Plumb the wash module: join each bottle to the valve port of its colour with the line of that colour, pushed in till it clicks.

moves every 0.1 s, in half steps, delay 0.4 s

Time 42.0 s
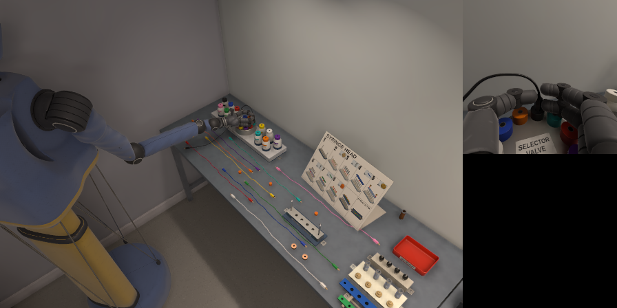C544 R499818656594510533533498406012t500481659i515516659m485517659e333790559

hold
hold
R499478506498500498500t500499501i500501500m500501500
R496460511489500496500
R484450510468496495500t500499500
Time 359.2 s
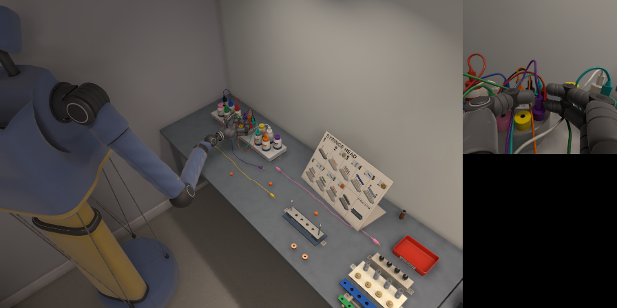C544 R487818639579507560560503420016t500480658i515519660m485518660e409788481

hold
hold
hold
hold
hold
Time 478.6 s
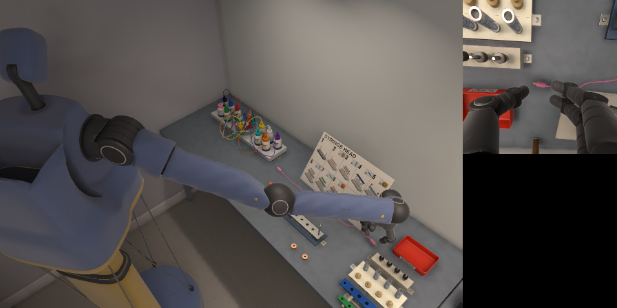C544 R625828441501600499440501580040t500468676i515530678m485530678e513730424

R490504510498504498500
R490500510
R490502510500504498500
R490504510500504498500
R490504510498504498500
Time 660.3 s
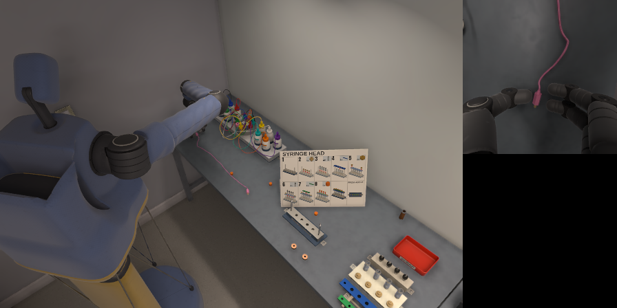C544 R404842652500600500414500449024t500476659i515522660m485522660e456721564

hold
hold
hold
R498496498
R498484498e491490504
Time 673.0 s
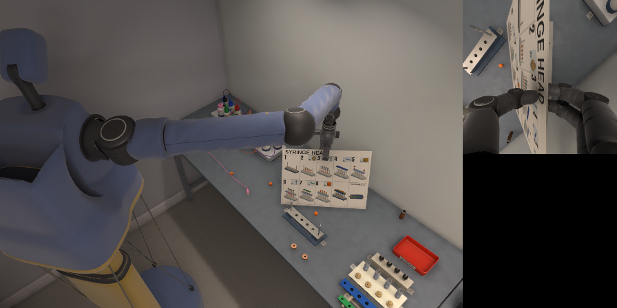C544 R585790531500600499523501597004t500486658i515512659m485512660e530664445

R517496492502520498500
R518496490502520498500
R521496491502520498500
R521496491502520500500
R521496493502520498500
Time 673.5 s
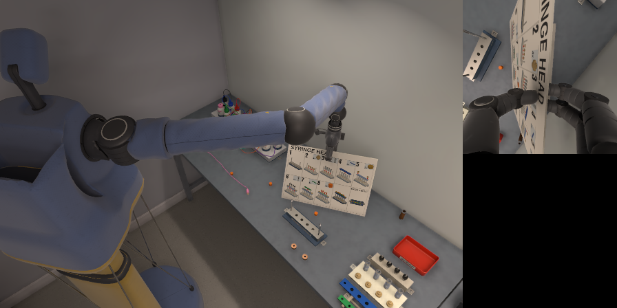C544 R591790530499600499541501591003t500486658i515512659m485512660e530665447

R521496491502520498500
R521496491502520498500
R523496491502520498500
R523496491502520498500
R522496489502518498500
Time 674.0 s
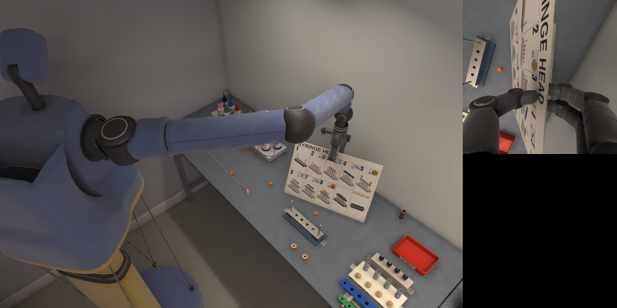C544 R597790528499600499555501583003t500486658i515512659m485512660e530665449

R521496491502518498500
R521494491502518498500
R521494493502518498500
R519496492502516498500
R517496492502516498500
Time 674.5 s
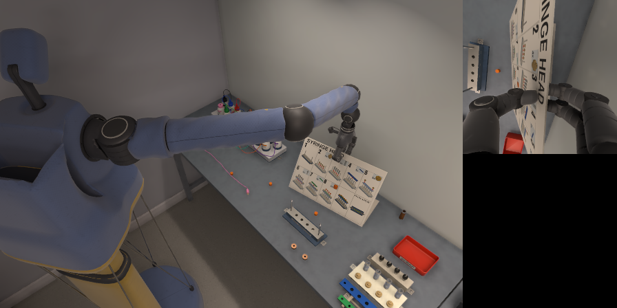C544 R603790526499600499569501572003t500486658i515512659m485512660e530666453

R517496492502514498500
R515496493502514498500
R513496493500512498500
R511494494500510498500
R509494496502510498500t500509496i500491495
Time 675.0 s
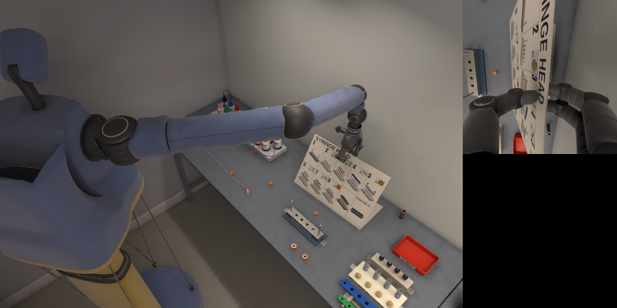C544 R610790524499600500579501561003t500486658i515512659m485512660e530667457

R507496494502510498500
R503496495
R501496496501504496500
R499496496501504496500
hold
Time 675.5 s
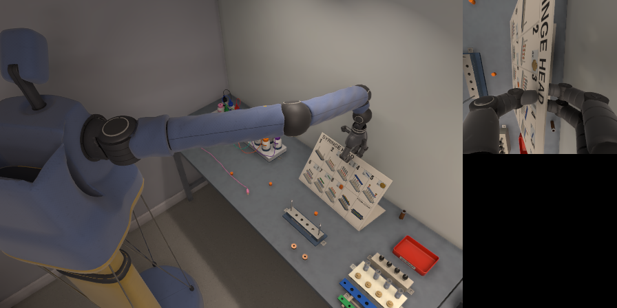C544 R614790523499600500585501553003t500486658i515512659m485511660e529668461

R498496498
hold
hold
hold
Rt500505498i500496497m500493496
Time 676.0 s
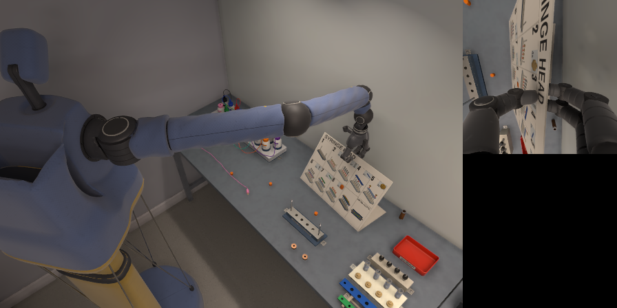C544 R615790523499600500586500551004t500486658i515512659m485511660e529669461

Rt500500501i500499500m500499500
Rt500498500i500501500m500501500
Rt500497500i500503500m500503500
Rt500496499i500504499m500504499
R495494497t500493500i500508500m500510499
Ri500508500m500509499
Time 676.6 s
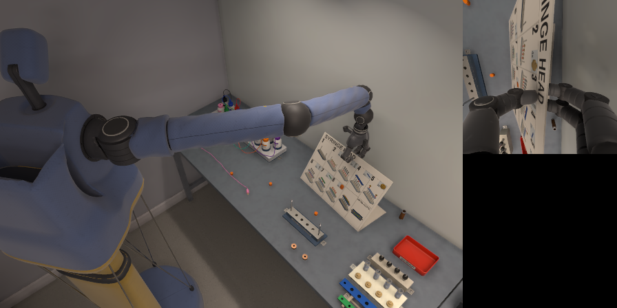C544 R615790523500600500586500551005t500485658i515513660m485512661e529669460

Ri500505501m500506500
Rm500501500
hold
Ri500499500m500499500
hold
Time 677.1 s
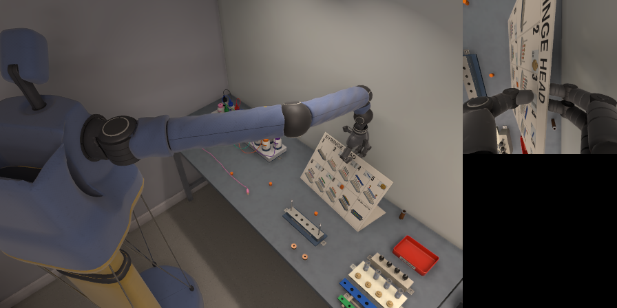C544 R615790523500600500586499551023t500477658i515522660m485523660e529668459

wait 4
R498488498
R502476502
R505456505e495492544
R507434505e495482544
R495422503500498500500e499480513
R473420498501494496500
R453420492505490493500
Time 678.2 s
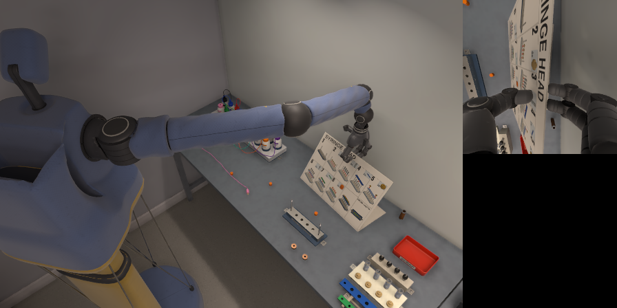C544 R616787523500600500586499551022t500477658i515521660m485522660e529667461

R436440489506488489500
R424462490507484486500
R419466495507482486500
R415468496507480484500
R411472497508480482500
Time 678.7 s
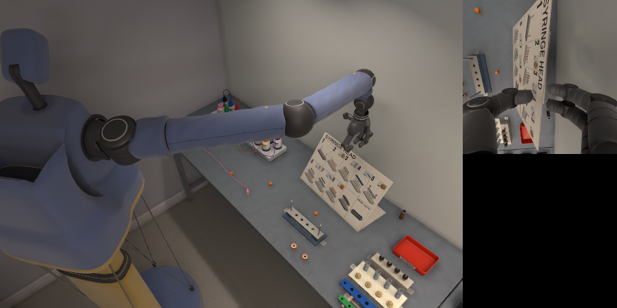C544 R609767523507600504582492556022t500477658i515521660m485522660e530662440

R413474494508480482500
R413474494506480482500
R413474494506480482500
R417478495504482483500
R425482496503484485500e484510456
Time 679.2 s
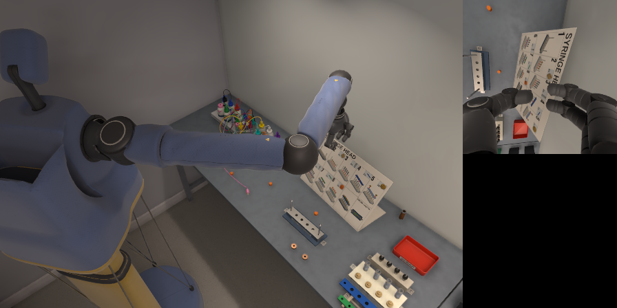C544 R590760523521597513570476568022t500477658i515521660m485522660e526672412

R444484498504488489500e488498466
R463490498503490493500e491494477
R479494496e495496487
R492492500
hold
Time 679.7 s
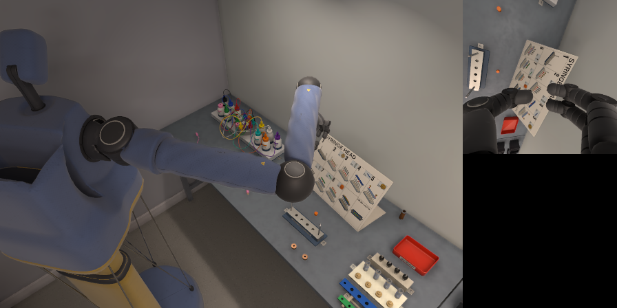C544 R569754522534592521553463576022t500477658i515521660m485522660e521676397

R498496498500500500500
R498492498498498500500
R504480499490490502500t500503499i500497499m500497499
R510472500482484504500t500500501i500499500m500499500e516472537
R509474502486488503500t500503499i500497499m500497499e513474532
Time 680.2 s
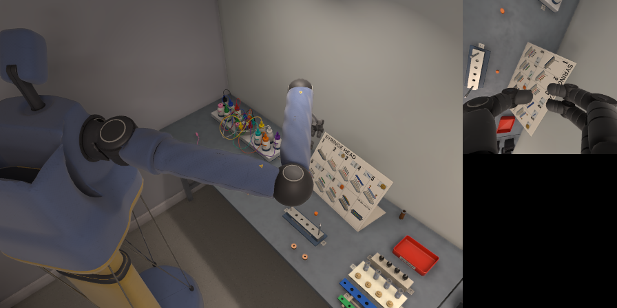C544 R566753522535591523549461578022t500477658i515521660m485522660e521675396

R503482503492494500500t500500501i500500501m500499500e507490521
R502482502496496499500i500501500
R500482502498496498500
R500484502498496498500
R502484502498496498500m500501500
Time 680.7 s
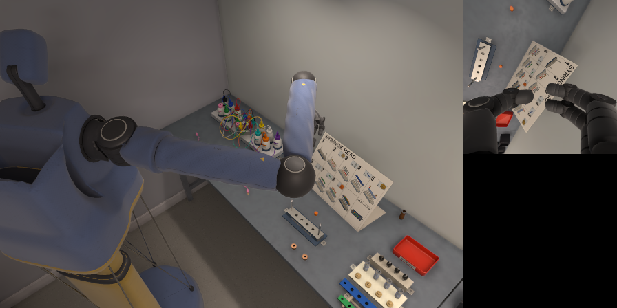C544 R568749522532593518543469585018t500479658i515519660m485520660e523671402

R502486502496496499500
R502486502
R502484502498496498500
R502482500498496498500
R500484500498496498500
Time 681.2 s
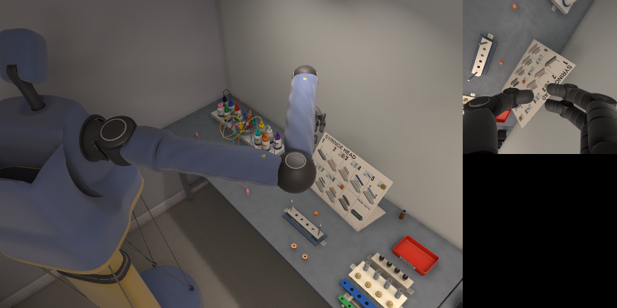C544 R570746523532593516539471588019t500478659i515520660m485520660e524670405

R500486502498496498500
R502484502496496499500
R502484502496496499500
R502484502496496499500
R503480505497496497500
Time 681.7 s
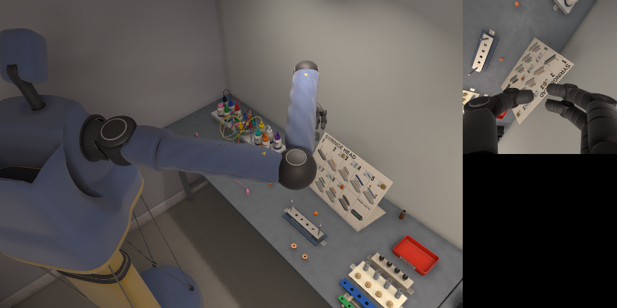C544 R571743524532594515536473590020t500478659i515520660m485520660e525669406

R510450518501494487500
R521414532507492476500
R523396542515496466500
R523392550522500460500
R519396551528504459500e492480481
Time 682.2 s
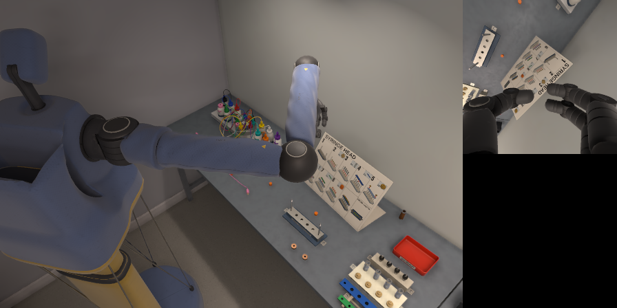C544 R573738526534593514531475592020t500478659i515520660m485520660e525663409

R516398554532506458500
R515392560537506455500
R511392561536506457500
R505400562531504463500
R498402566526504468500
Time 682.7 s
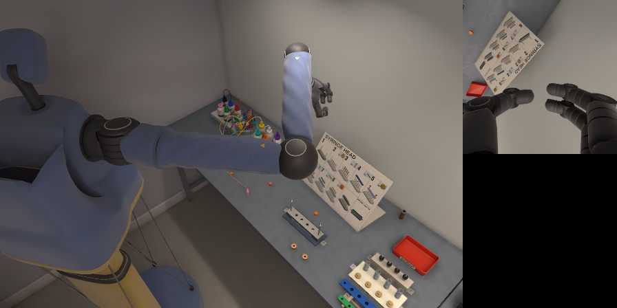C544 R580713538559576528520453586020t500478659i515520660m485520660e525660407

R492402567518504468500
R483406571509504465500
R470418572495508458500
R461434566483512450500
R463458547482510457500
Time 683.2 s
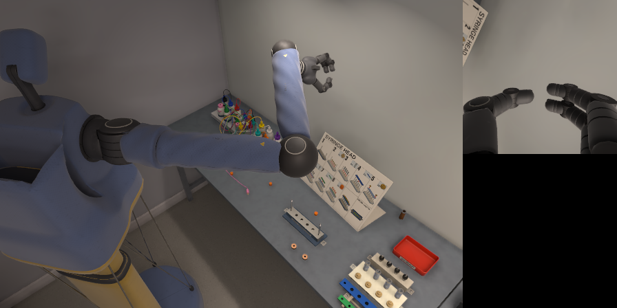C544 R583682558583539541501427568020t500478659i515520660m485520660e527662414

R471482525487508468500
R475492509489508476500
R473492508489508480500
R472492512489506480500e501496524
R473496516489506480500e501488522
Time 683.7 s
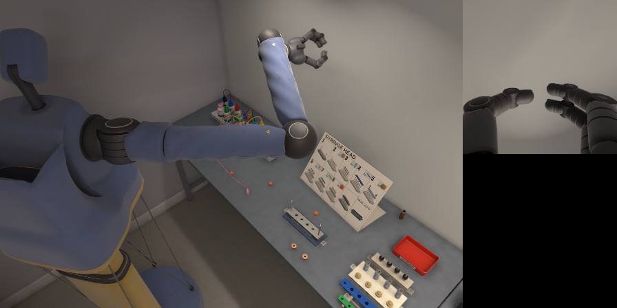C544 R578667572594513533482436575020t500478659i515521660m485520660e530669436

R468498515489508480500e499504525
R465506516492506483500e500516531
R462518514493506487500e500522531
R466514513493506487500
R468514513494506489500
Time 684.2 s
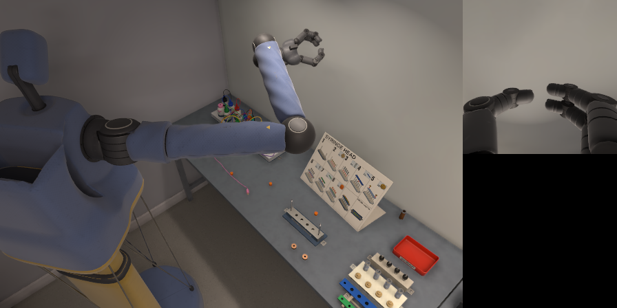C544 R575667576596498528476448582020t500478659i515521660m485520660e530671444

R468514515496504489500
R469524519502502498500
R463542526508498510500
R461554529514496519500
R466546522515496521500
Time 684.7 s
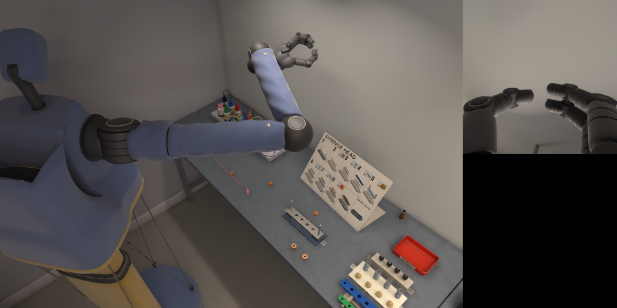C544 R568671580597489523475456586020t500478659i515520660m485520660e530677451

R473536516512496520500
R476528511512496518500
R478524511512496516500
R478524511510496516500
R480524511510496516500
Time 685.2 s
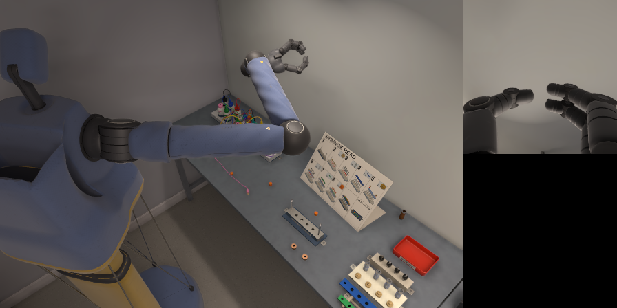C544 R561685587597501523481444581020t500478659i515521660m485520660e528687452

R479526509512498516500
R479528507512498518500
R481530506510498518500
R480532504511500520500
R481532506511500520500e473574508
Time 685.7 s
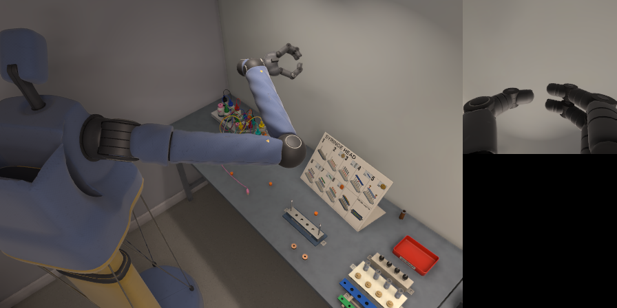C544 R557693590596514526489435575020t500478659i515520660m485520660e525703452

R477540507513502522500e465578510
R471552506514502528500e448600517
R464564506515504534500e432618525
R463568500513506534500e430608525
R462570496511508532500e423602531
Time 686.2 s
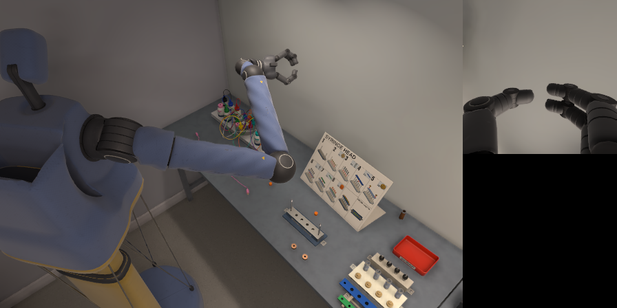C544 R552703592591530529502427568020t500478659i515520660m485520660e516727456

R462570494511508532500e415598535
R456578487512510534500e403600535
R451588480510512537500e395598533
R447590473510514539500
R443594465510516539500
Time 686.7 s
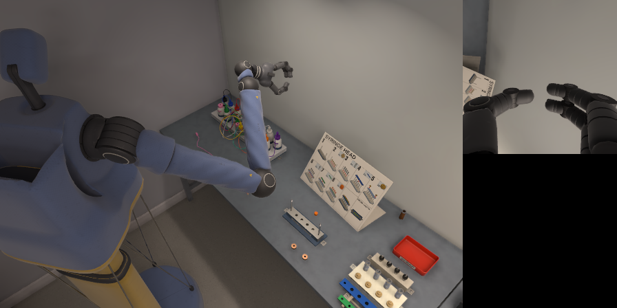C544 R542724593577556531533424556020t500478659i515521660m485520660e494759465

R443592461508518535500
R441590455508520535500
R442588451507520533500
R442588449505520534500
R442586447505520532500
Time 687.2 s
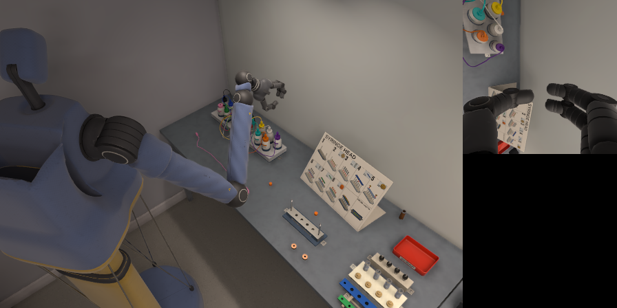C544 R529748586558576530562435545020t500478659i515520660m485520660e464784471

R441584445504520530500
R443584443504522530500
R442584441502520530500
R442586441500520529500
R444584440497518525500
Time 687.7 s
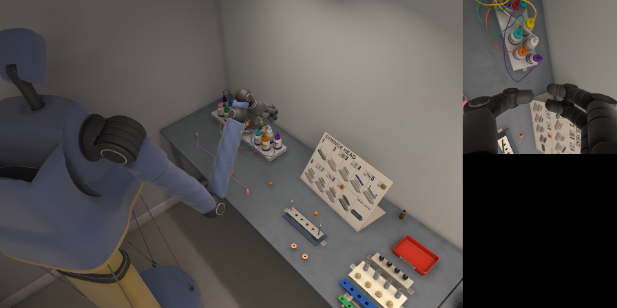C544 R512775571535590527587458526020t500478659i515520660m485520660e437798467

R448586440495516524500
R449586442495516524500
R450588441492514522500
R450592441490508519500
R457590444486504513500
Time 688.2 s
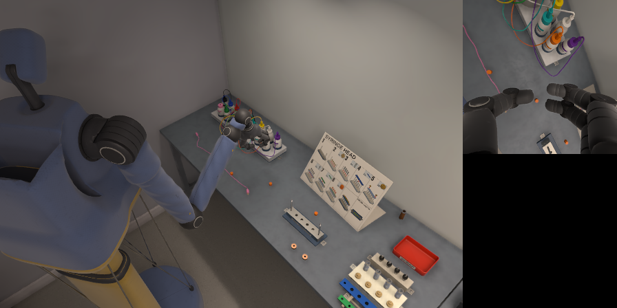C544 R497799555515596523598482509020t500478659i515520660m485520660e412805459

R464586448484498510500
R474578456483492506500
R483568467482488504500
R491552477484486499500
R497538486487486499500
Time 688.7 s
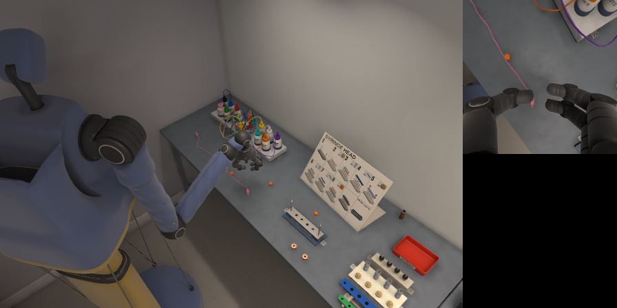C544 R486822541502599514600497502020t500478659i515520660m485520660e397807448

R498520492494492499500
hold
hold
hold
hold
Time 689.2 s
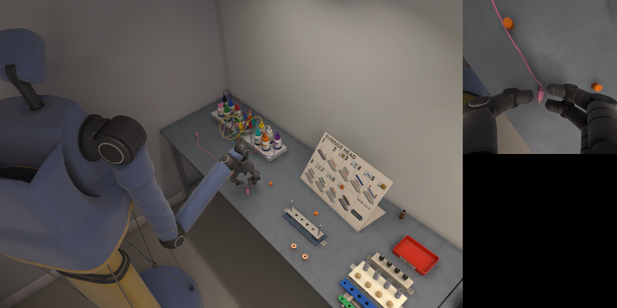C544 R483838533500600500599500514020t500478659i515520660m485520660e400807440

hold
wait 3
R502514498500506498500
R505532495500514498500
R503538493500512500500
R499536496500506500500
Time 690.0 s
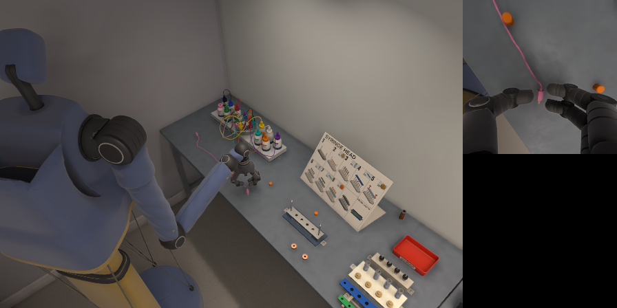C544 R483838533500600500599500514020t500478659i515520660m485520660e400807440

R498528498
R500514498
R498506498
R498500498
hold
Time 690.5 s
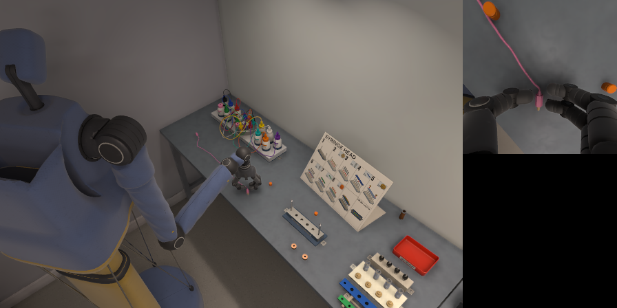C544 R484847533500600499600500506020t500478659i515520660m485520660e399807439

Rt500505499i500496500m500496500
Ri500495500m500495500
hold
Rt500503500i500495500m500495500
Rt500503500i500495500m500495500
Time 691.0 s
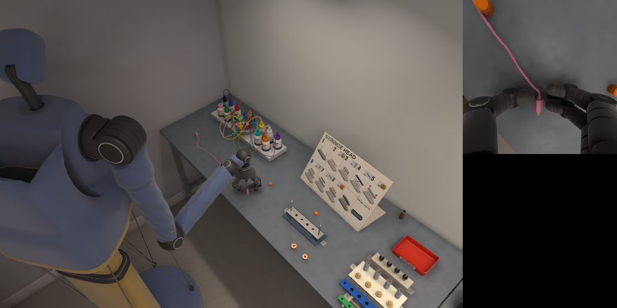C544 R484849533500600500600500506018t500479659i515520660m485520660e398807439

Rt500503500i500495500m500495500
Rt500498500i500495500m500501500
Ri500495500
Rt500503498i500498499m500497498
hold
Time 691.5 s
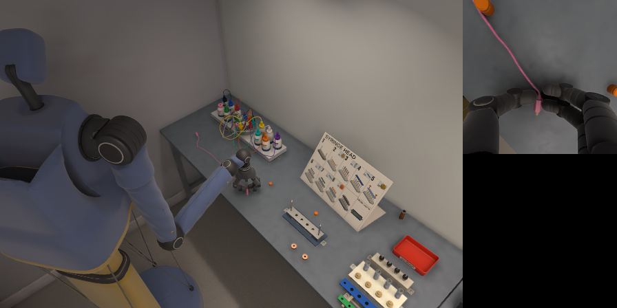C544 R484849533500600500600500506006t500485659i515512660m485513660e398807439

Rm500496499
Rt500503499
Rm500496499
Rt500504498i500499499m500495498
Ri500498499
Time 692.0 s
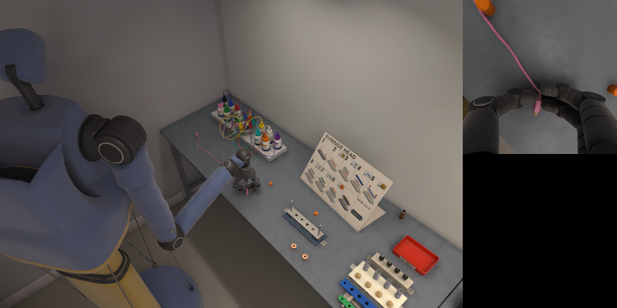C544 R484849533500600500600500506003t500485658i515508659m485513660e398807439

R498496498t500505498m500495498
Rm500494498
Rt500506497i500498499
Rt500507496m500493497
hold
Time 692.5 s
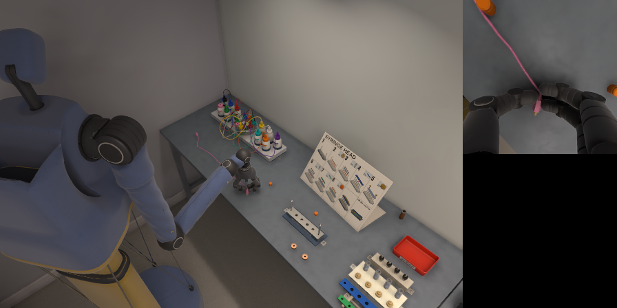C544 R484849533500600500600500506002t500486658i515507658m485513660e398807439

Rt500508496i500497499m500492497
R498494500
R498474500502498500500t500509495i500496498m500491496
R497450505502494498500
R496422517503484493500t500510494i500496498m500490496
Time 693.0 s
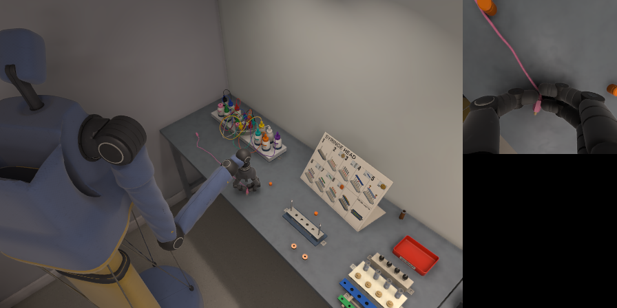C544 R484849533500600499600500506001t500486659i515506658m485513660e398807439

R496400529501472487500
R495398544502458483500t500511493i500495498m500489495
R493404555502448479500t500512492i500495498m500488495
R491416561499442476500
R492422565496440474500t500513491i500495497m500487494
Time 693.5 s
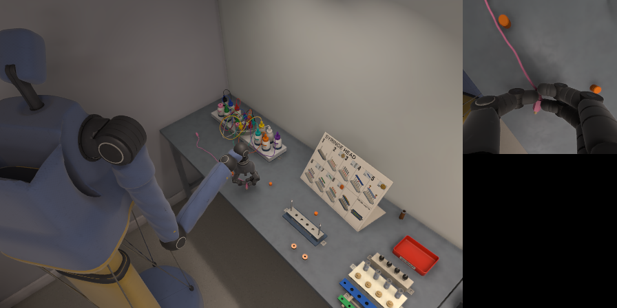C544 R484830538507600502597492522000t500487660i515504658m485512660e404807438

R490434566495440475500t500514491i500495497
R488442566492438473500m500487494
R487452564488440474500t500515490i500494497m500486494
R485454565486440474500i500494496
R481462565484440473500t500516489i500493496m500485493
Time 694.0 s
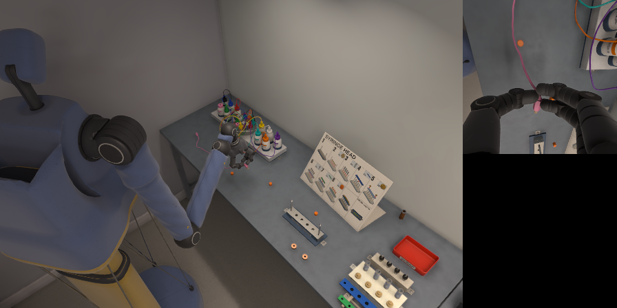C544 R482812553526596507572476565000t500487660i515503658m485512660e421804440

R477468566480440474500
R477476562476444476500t500517488i500492495m500484492
R475484563474444475500
R479492562470444476500t500518487m500483491
R484496559467448479500
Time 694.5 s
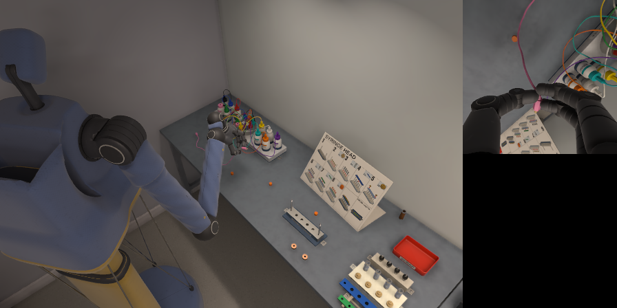C544 R478800573546588513513479597000t500487660i515503658m485511661e441798446

R488496556464450477500t500519486i500491494
R495496552462452477500
R505496550458452478500t500520486i500490494m500482491
R508496547456454477500e517480560
R509496543458454476500t500521485i500490493m500481490
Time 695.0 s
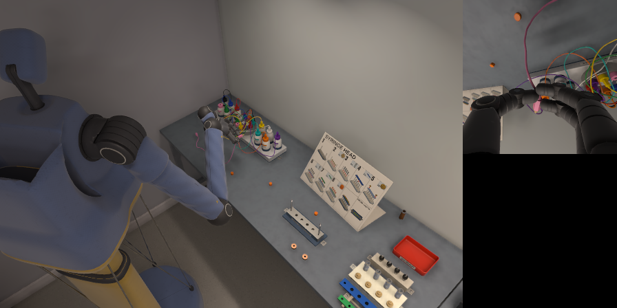C544 R475799589560579513463513592000t500487660i515502658m485511660e456790461

R509496541458454476500
R505496540460454476500t500522483i500488492m500480489
R500496537462452475500
R495498534462452475500t500523483m500479489
R493500532462454474500
